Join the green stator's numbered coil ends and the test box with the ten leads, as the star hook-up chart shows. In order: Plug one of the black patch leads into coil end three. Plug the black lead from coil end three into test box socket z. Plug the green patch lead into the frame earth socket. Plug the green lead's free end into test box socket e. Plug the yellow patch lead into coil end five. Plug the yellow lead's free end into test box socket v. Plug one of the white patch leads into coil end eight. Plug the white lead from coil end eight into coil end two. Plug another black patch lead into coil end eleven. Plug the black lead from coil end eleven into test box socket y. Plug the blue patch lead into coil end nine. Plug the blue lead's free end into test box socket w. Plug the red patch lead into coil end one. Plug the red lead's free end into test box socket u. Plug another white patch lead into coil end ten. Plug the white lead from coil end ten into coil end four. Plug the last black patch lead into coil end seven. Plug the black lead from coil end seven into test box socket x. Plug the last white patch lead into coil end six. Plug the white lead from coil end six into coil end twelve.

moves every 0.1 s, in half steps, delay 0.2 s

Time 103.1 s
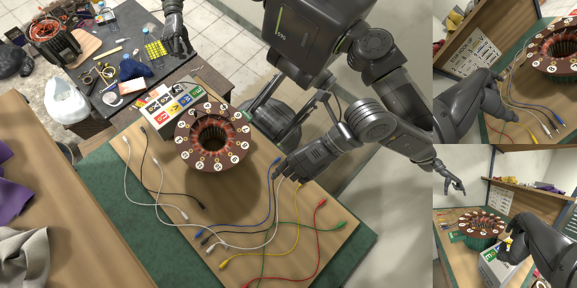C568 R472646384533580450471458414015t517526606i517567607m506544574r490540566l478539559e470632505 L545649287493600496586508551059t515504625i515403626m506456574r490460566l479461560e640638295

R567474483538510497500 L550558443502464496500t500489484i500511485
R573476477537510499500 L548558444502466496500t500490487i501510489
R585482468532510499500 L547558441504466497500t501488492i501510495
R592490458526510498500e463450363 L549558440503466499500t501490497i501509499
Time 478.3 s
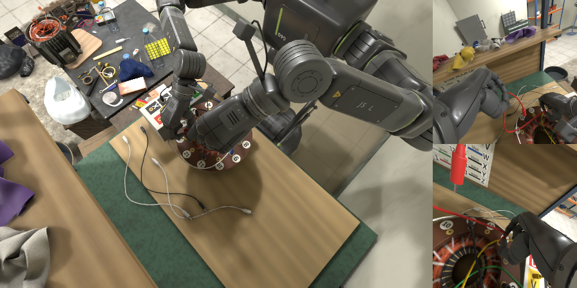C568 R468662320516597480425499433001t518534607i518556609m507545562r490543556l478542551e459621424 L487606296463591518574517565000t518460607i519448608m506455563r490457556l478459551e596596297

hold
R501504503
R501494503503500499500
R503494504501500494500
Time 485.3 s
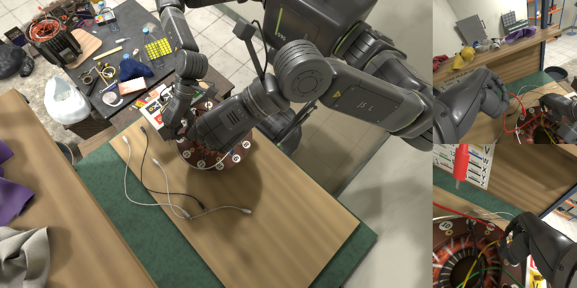C568 R468663320514596476426494433001t518534607i518555609m507545562r490543556l478542551e458622425 L487605296463591518574517565000t518460607i519448608m506455563r490457556l478459551e597596297

R501514503i507474477
R500520504
R502524505
R502526505t504528479i507473477
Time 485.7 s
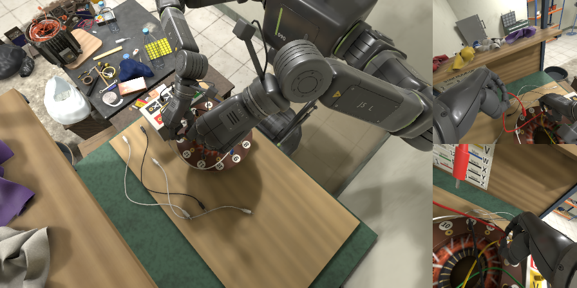C568 R468663320514596476426494434001t518535607i518556609m507545563r490543556l478542551e458622425 L487605296463591518574517565000t518460607i519448608m506455563r490457556l478459551e597596297

R502528505
R502528505
hold
hold
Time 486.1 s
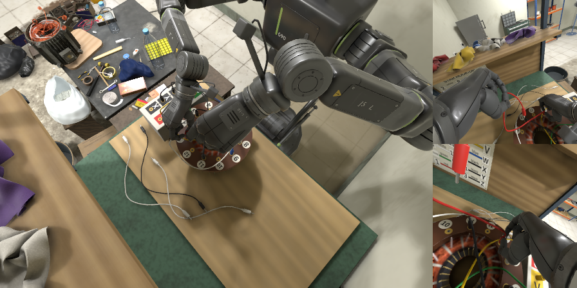C568 R468664320513596475426493434000t519535607i518556609m507545563r490543556l478542551e458623425 L487605297463591518574517565000t518460607i519448608m506455563r490457556l478459551e596596297

R503528504
R504532505e500504500
Re500504500
L500498500
R503532504
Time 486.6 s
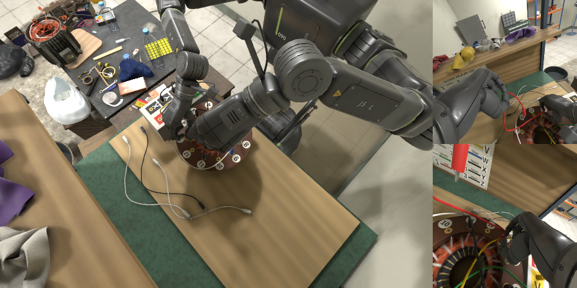C568 R468665321513596475426493434000t519536606i518557608m507545563r490543556l478542551e458623426 L487605297463591518574517565000t518460607i519448608m506455563r490457556l478459551e596596297

hold
R503528504t503527481i506473481
R502514501t502522486i505477485m500499502r500499502l500500501
R499500497t500509495i502491495m500500506r500498506l501498505
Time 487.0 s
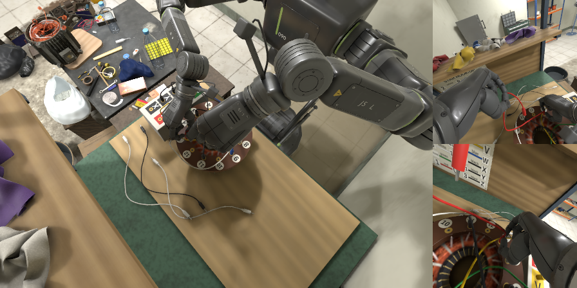C568 R468665321513596475426493434000t519536606i518557608m507545563r490543556l478542551e458623426 L488605297463591517574517565000t518460607i519448608m506455563r490457556l478459551e596596297

R499498497t499495501i499507499m500497509r500498509
Rt499489501i499512499m500499505l501498506
Rt499488502i498514499m500500502
R504496502t499492500i499507500m500501503r500500502
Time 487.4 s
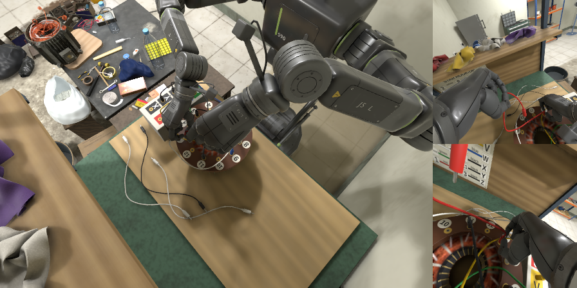C568 R468665320514596477425495434002t518534606i519558607m507543570r490540563l479540556e458622425 L487606296463591518574517565000t518460607i519448608m506455563r490457556l478459551e596596297

R503496504t500499499i500501500l500500502
hold
hold
R498498504t500501500
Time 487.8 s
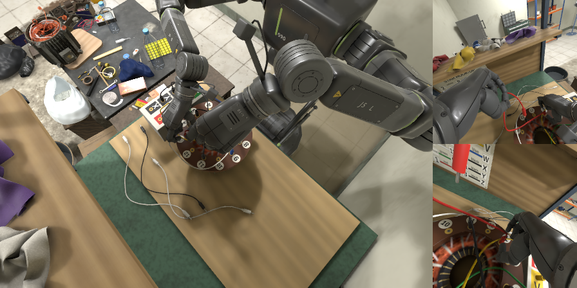C568 R468665320514596477426495433016t517525607i517568607m507544574r490540566l479539559e458622425 L487605296463591518574517565000t518460607i519448608m506455563r490457556l478459551e597596297

R490492515498492495500
R481484528498484490500
R472480537498482487500
R475480534498482487500
R483486523497488492500
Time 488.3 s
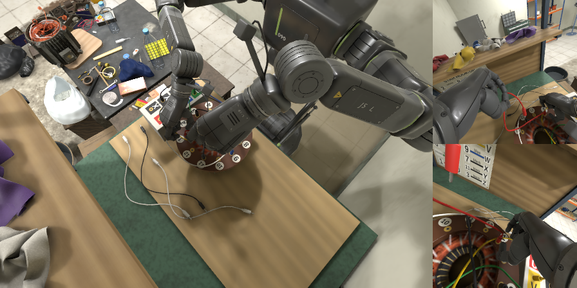C568 R466663323518596477429497430015t517526607i517568607m507544574r490540566l478539560e457623429 L487605296463591518574517565000t518460607i519448608m506455563r490457556l478459551e597596297

Rt498500500
hold
Rt498500500
Rt498499500
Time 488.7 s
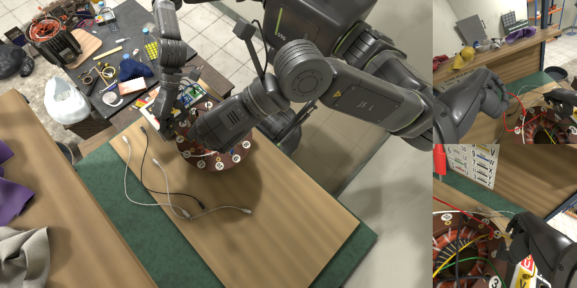C568 R463661327526594478435500424014t519527607i517568607m507544574r490540566l478539560e455624435 L487605296463591518574517565000t518460607i519448608m506455563r490457556l478459551e597596297

Rt498499500
Rt498499500
Rt498499500
R503502499
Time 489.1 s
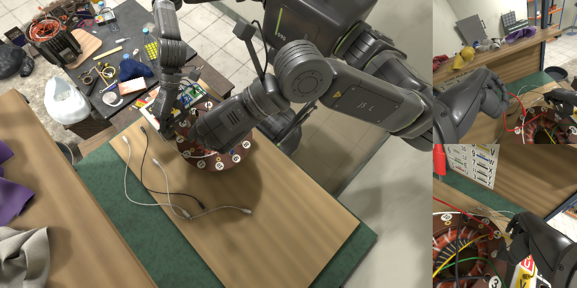C568 R463661327526594478435500424014t518527606i517568607m507544574r490540566l478539560e455624435 L487605296463591518574517565000t518460607i519448608m506455563r490457556l478459551e597596297

R513512484504500505500t498499500
R523522469509500509500t499500500i500499500
R530520464507500508500t501503499i500497499l500500499e515492449
R531512471504500505500t502500501i500499501l501500500
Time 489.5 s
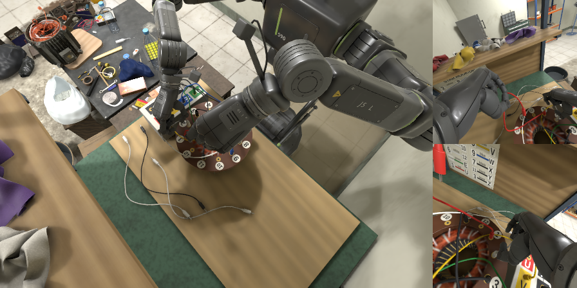C568 R464662326525595479435500424014t516527606i517568607m507544574r490540566l478539560e455624433 L487605296463591518574517565000t518460607i519448608m506455563r490457556l478459551e597596297

R523506483t504504499i500496499m500500499r500500499l501500499
R515506490t505500501i500500501m499500500r500500501l501500500
Ri500501500
Rm500500501r500500501
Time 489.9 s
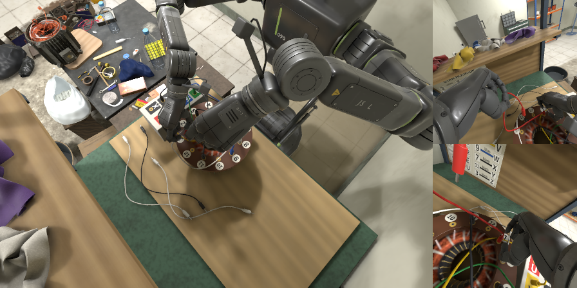C568 R468664321521596483435501424012t515527606i517566607m507544574r490540566l479539559e458622426 L487605297463591517574517565000t518460607i519448608m506455563r490457556l478459551e596596297

hold
hold
hold
R502496505
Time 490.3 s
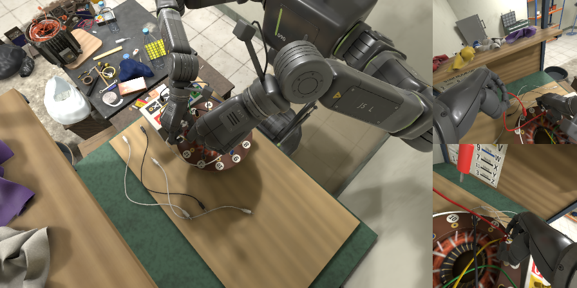C568 R469665320521596483435500424013t517527607i518567608m506544574r490540566l479539559e458623425 L487605296463591518574517565000t518460607i519448608m506455563r490457556l478459551e597596297

hold
hold
hold
R500498500
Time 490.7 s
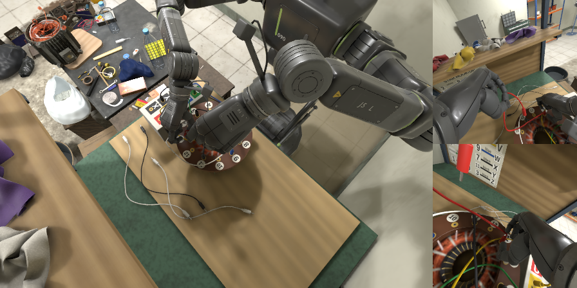C568 R469664320521596482435500424013t517527607i517567607m506544574r490540566l479539559e458623426 L487605296463591518574517565000t518460607i519448608m506455563r490457556l478459551e597596297

R501498498
hold
hold
hold
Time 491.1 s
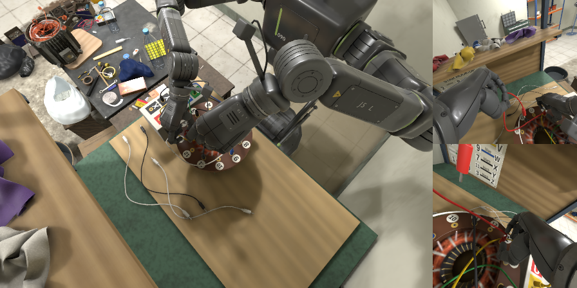C568 R469664320521596482435500424013t517527607i517567607m506544574r490540566l479539559e458623425 L487605296463591518574517565000t518460607i519448608m506455563r490457556l478459551e597596297

hold
hold
R502498501
R501500498
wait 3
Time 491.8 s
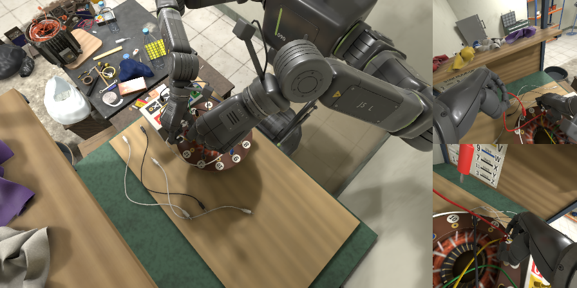C568 R469665320521596482435500424013t517527607i517567607m506544574r490540566l479539559e458623425 L487605296463591518574517565000t518460607i519448608m506455563r490457556l478459551e597596297

R502496505
R501496507t500504499i500497499m500500499r500500499
Rt500502500i500498500m499500500
Rt500505500i500496501m499500500
Ri500496501m500500501
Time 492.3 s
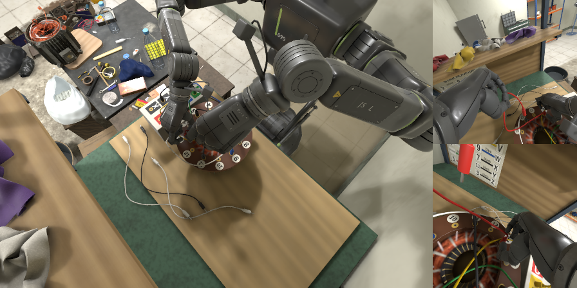C568 R469665320521596482435500424011t517529606i517566607m506544574r490540566l479539559e458623425 L487605296463591518574517565000t518460607i519448608m506455563r490457556l478459551e597596297

Ri501495500
Rt500502500i501494500
Rt500502500i501495500
Rt500502500i500495500
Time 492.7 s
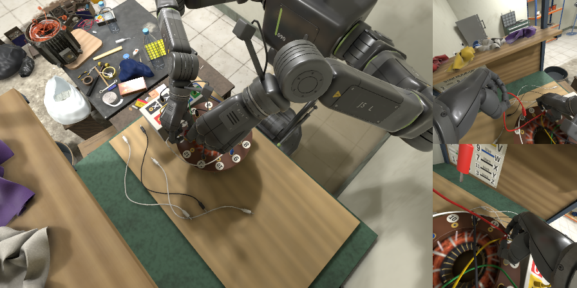C568 R469664320521596482435500424005t517532607i518562608m506543574r490540566l479539559e458623425 L487605296463591518574517565000t518460607i519448608m506455563r490457556l478459551e597596297

Rt500502500i500494500
Rt500498500i500495500
Rt501503497i501495496m500500499
Rt501511493i502490492m500500497r500500497l500500498
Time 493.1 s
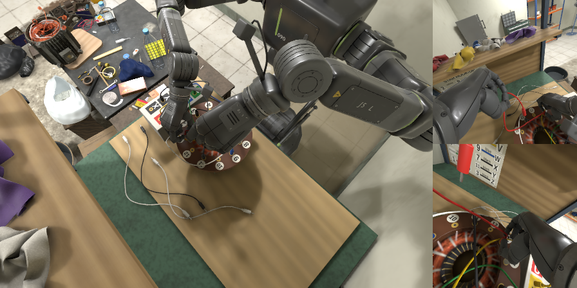C568 R469664320521596482435500424001t517534607i518557609m506544575r490540566l479539559e458623425 L487605296463591518574517565000t518460607i519448608m506455563r490457556l478459551e597596297

Rt502518490i503486489
Rm500500497r500500497l500500497
Rt502518490i504483489m500500497r500500497
Rm500500497r500500497l501501498
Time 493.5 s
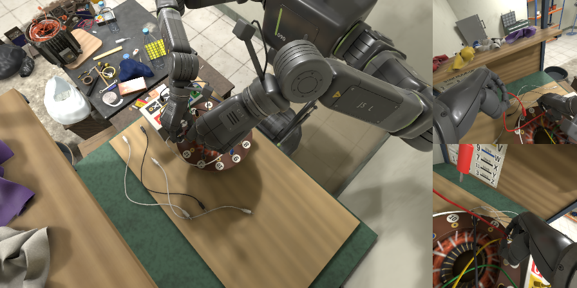C568 R469665320521596482435500424001t518534606i519556608m506544572r490540563l479539557e458623425 L487605296463591518574517565000t518460607i519448608m506455563r490457556l478459551e597596297

Ri503483488m500500497r500500497l501501498
hold
Rm500500497r500501497l500500498
Rt502521487i504480485m500500497l500500498
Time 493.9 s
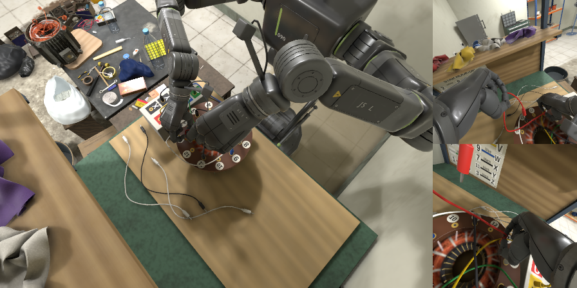C568 R469664320521596482435500424001t517534607i518556609m506544569r490540560l479540555e458623425 L487605296463591518574517565000t518460607i519448608m506455563r490457556l478459551e597596297

R500506504t504526481i506476479m500500497l500500498
R501512507t504527480i506475478m500500497r499501498l500501498
R500520509t504528480i506474478m500501498
R503526508
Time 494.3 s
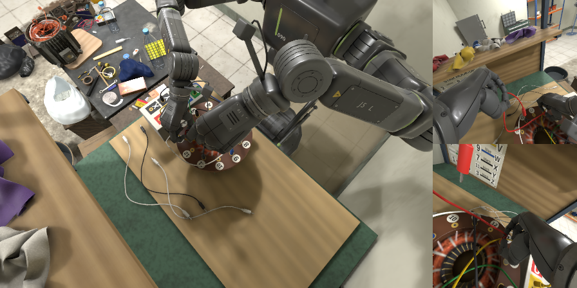C568 R469664320521596482435500424001t518534607i519556609m506544565r490541558l479540553e458623425 L487605296463591518574517565000t518460607i519448608m506455563r490457556l478459551e597596297

R501526507m500501499r500502499l500501499
R502526505
hold
hold
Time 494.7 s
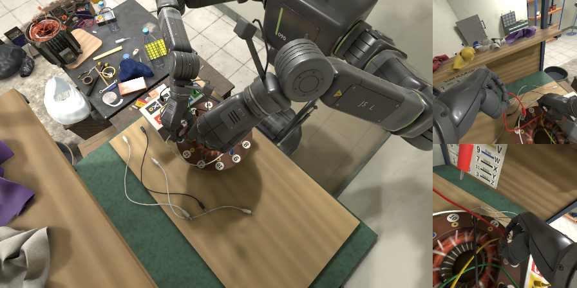C568 R469665321521596481435499424001t518535606i519557608m506545563r490542556l478541551e457624426 L488605296463591518574517565000t518460607i519448608m506455563r490457556l478459551e597596297

R502530505
R501532507
R501534507
hold
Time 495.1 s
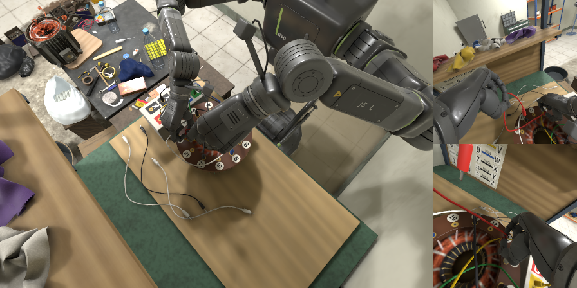C568 R469665321521596481435499424001t518535606i519557608m506545563r490543556l478542551e457624426 L488605296463591518574517565000t518460607i519448608m506455563r490457556l478459551e596596297

hold
R503516504
R503508504
R502500501
R502492501
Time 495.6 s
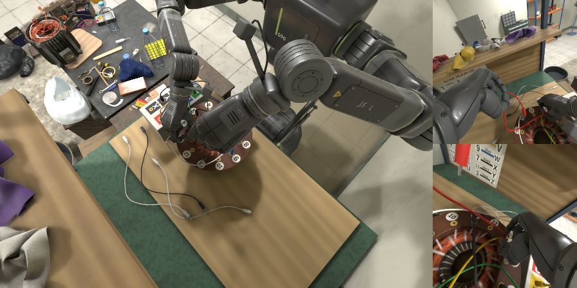C568 R469666321521596481435499424001t518535606i519557608m506545563r490543556l478542551e457624426 L487605296463591518574517565000t518460607i519448608m506455563r490457556l478459551e596596297

R502492501
hold
hold
hold
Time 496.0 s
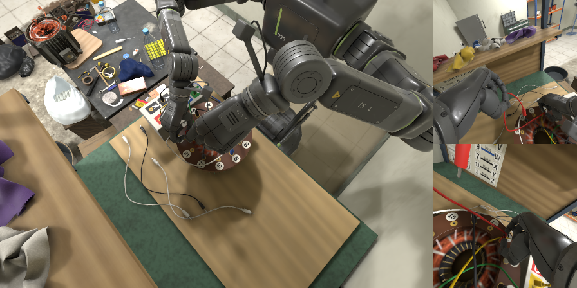C568 R469666320521596483435501424000t518536607i518557609m506545563r490543556l478542551e457624426 L487606296463591518574517565000t518460607i519448608m506455563r490457556l478459551e597596297

hold
hold
R502492501
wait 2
R502494501
R502498501t503521485i505478483
Rt501508496i501492496
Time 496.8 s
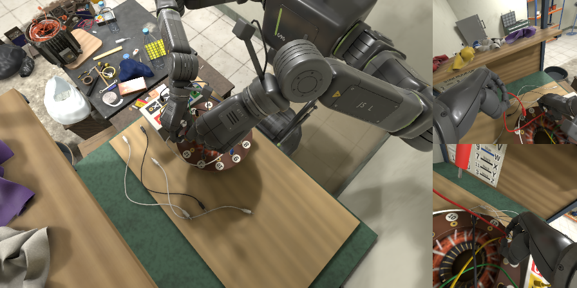C568 R469665320521596482435500424000t517536607i518557610m506545563r490543556l478542551e458624426 L487605296463591518574517565000t518460607i519448608m506455563r490457556l478459551e597596297

Rt500499500i500501500
Ri500502500
R504500502t501498500i500503500
Rt501497500i500504500
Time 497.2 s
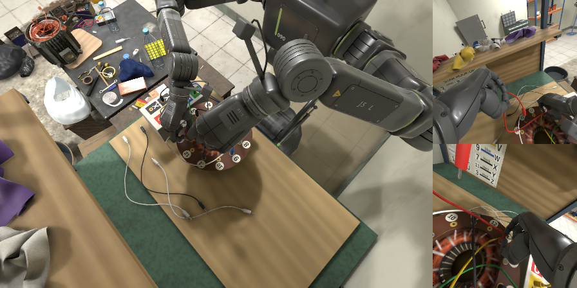C568 R468665320521596482435500424000t517536607i518557610m506545563r490543556l478542551e458624426 L487605296463591518574517565000t518460607i519448608m506455563r490457556l478459551e597596297

Rt500495499i499506499m500499503r500498502l500499502
Ri499504499m500499506r500499504l500499503
Rm500500507r500498507l501498506
Rt500499500i500500499m500500506l500499504
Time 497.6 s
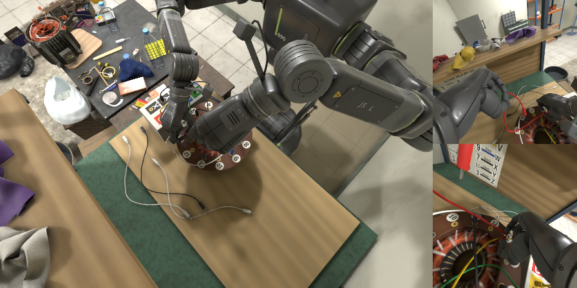C568 R469665320521596482435500424007t517531606i518563609m506544565r490542558l478541552e458624426 L487605296463591518574517565000t518460607i519448608m506455563r490457556l478459551e597596297

Rt500501500m500500505r500500504
Rm500500502r500500502l500500502
R501492503t500497500i500503500m500500502r500500502
R500468504t500495500i500504500m500500502
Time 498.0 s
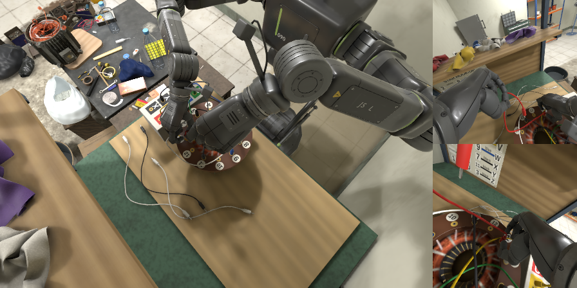C568 R469665320521596482435500424008t517531606i518563608m506544572r490541563l478540556e458624426 L487605296463591518574517565000t518460607i519448608m506455563r490457556l478459551e597596297

R495440506r500500502l501500501e503468504 L497498505
R482420518r500499501e501460512 L481502524
R468414531r500499501l500500501e498462526 L461510545e466486514
R451424546e492472541 L441516566
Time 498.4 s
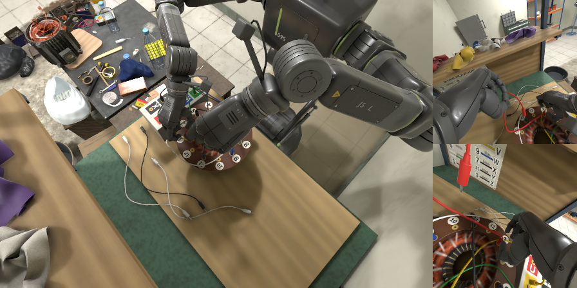C568 R468658321521596482435500424014t517527606i518567608m506544574r490541565l479540558e458621426 L487605297463591518574517565000t518460607i519448608m506455563r490457556l478459551e597596297

R436434557l500499501e490480549 L428516577
R433454571499496497500e486492561 L422520583
R434466578497494496500 L422520581
R438486585497492496500 L424522580
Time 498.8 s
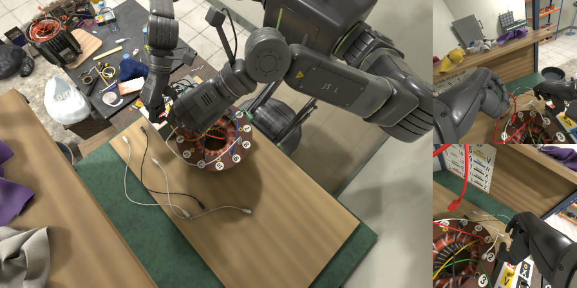C568 R457644330521596482435500424014t517526606i518567608m506544574r490540566l478539559e456615434 L474609309463591518574517565000t518460607i519448608m506455563r490457556l478459551e587593300

R440496588497490496500 L426518581
R444502590496488495500 L426518581499500502500e421498551
R446502585496490495500 L429518576e426498556
R453500572497492496500 L442516564e436498552
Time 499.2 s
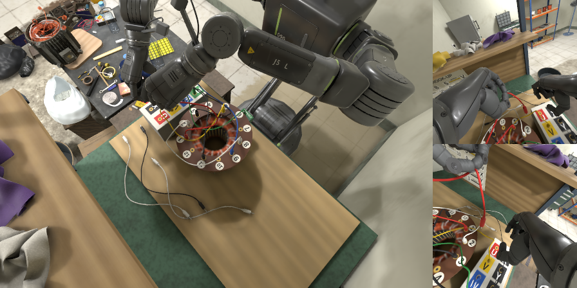C568 R444641347525595482440500420014t517526606i518567608m506544574r490540566l478539559e453617449 L458614326464591518574517565000t518460607i519448608m506455563r490457556l478459551e571592308

R464500556499494497500 L453514550
R482498529 L477504526
R498498508500498500500
hold
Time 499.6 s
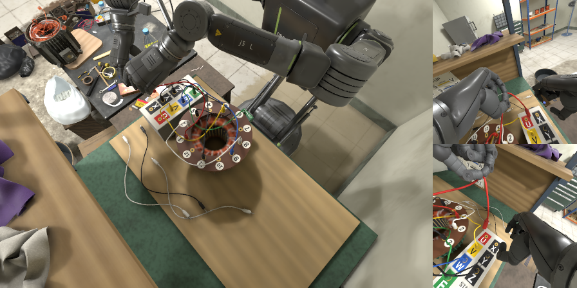C568 R435642362528594481445500417014t517526606i518567608m506544574r490540566l478539559e453622463 L445618339464592517574517565000t518460607i519448608m506455563r490457556l478459551e556592320

hold
hold
hold
R501500503
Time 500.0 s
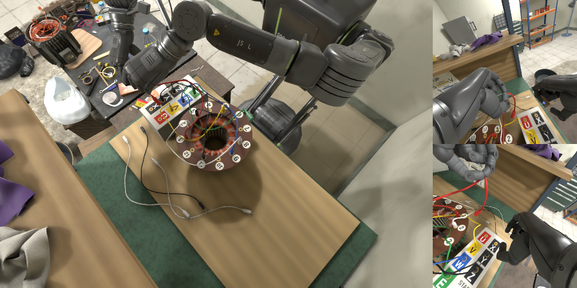C568 R435642361529594481445500416014t517526606i518567608m506544574r490540566l478539559e453622463 L446617338463591517574518565000t518460607i519448608m506455563r490457556l478459551e556592319

L505498498
R504500500 L505498498
hold
hold
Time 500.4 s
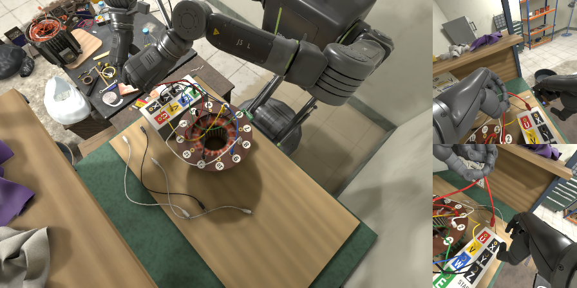C568 R435642362529594481445500417014t517526606i518567608m506544574r490540566l478539559e453622463 L446617338463591517574518565000t518460607i519448608m506455563r490457556l478459551e556592320

hold
hold
hold
hold
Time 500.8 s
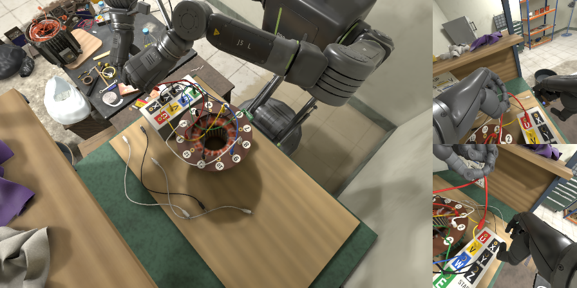C568 R435642362529594481445500417014t517526606i518567608m506544574r490540566l478539559e453622463 L446617338463591517574518565000t518460607i519448608m506455563r490457556l478459551e557592319

hold
hold
hold
hold
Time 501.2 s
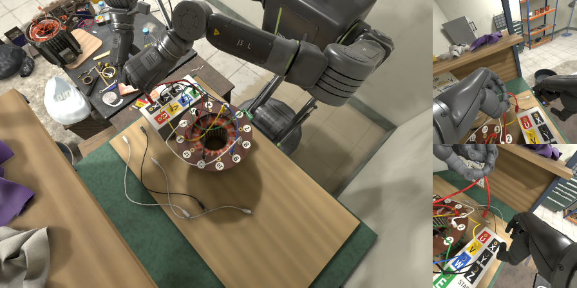C568 R435642362529594481445500417014t517526606i518567608m506544574r490540566l478539559e453622463 L446617338463591517574518565000t518460607i519448608m506455563r490457556l478459551e556592319

hold
hold
hold
hold
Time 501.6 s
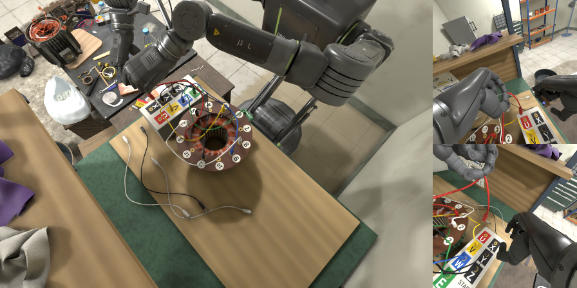C568 R435642362529594481445500417014t517526606i518567608m506544574r490540566l478539559e453622463 L446617338463591517574518565000t518460607i519448608m506455563r490457556l478459551e557592319

hold
hold
hold
hold
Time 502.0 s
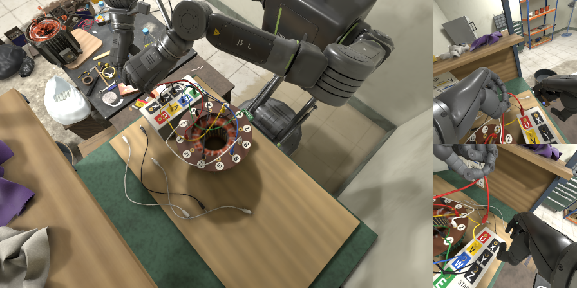C568 R435642362529594481445500417014t517526606i518567608m506544574r490540566l478539559e453622463 L446617338463591517574518565000t518460607i519448608m506455563r490457556l478459551e557592319

hold
hold
hold
R501500476505492491500
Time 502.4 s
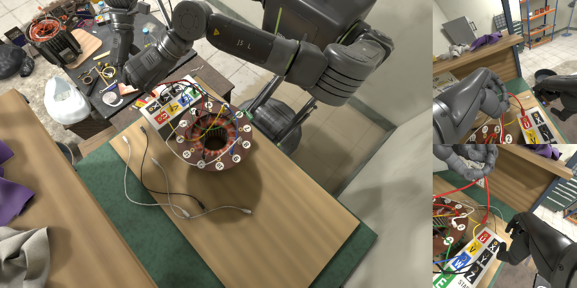C568 R435642362529594481445500417014t517526606i518567608m506544574r490540566l478539559e453622463 L446617338463591517574518565000t518460607i519448608m506455563r490457556l478459551e557592319

R503502452511484483500
R507506436515478476500
R514504435514478478500
R529498450507486486500
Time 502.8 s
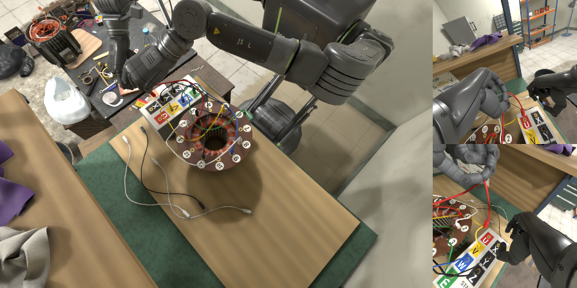C568 R435643356537592488451508413014t517526606i518567608m506544574r490540566l478539559e453622456 L446617339463591517574518565000t518460607i519448608m506455563r490457556l478459551e557592319

R543490466503494495500i500499500e506486467
R543486482501498498500t500501500e504488488
R537488486
R521494491
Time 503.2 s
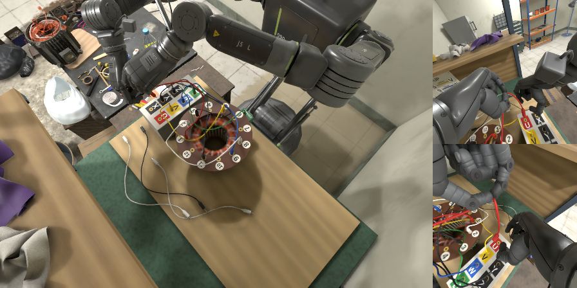C568 R441642346546589497461517410014t517526606i518567608m506544574r490540566l478539559e454620441 L446617338463591517574518565000t518460607i519448608m506455563r490457556l478459551e557592319

R510498494
hold
hold
hold
